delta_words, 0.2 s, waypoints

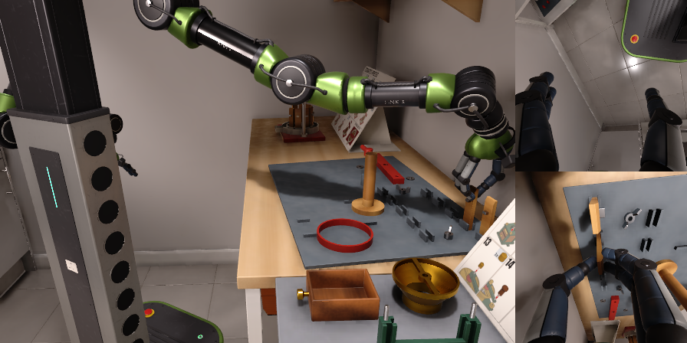R 455 358 768, -6 98 17, -99 -4 -10, 4, tips 0 -12 145, 12 9 146, -12 9 147. L -542 543 1336, 15 95 26, -49 30 -82, 126, tips 0 75 145, 12 -74 147, -12 -74 147. Base. Camera 1339, -1 36 93, 100 4 0

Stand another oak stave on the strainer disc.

R right 1 up 1 close 4t500510495i500492497m500492496 L right 0 tipaway 0i500500500m500500500 B500500500
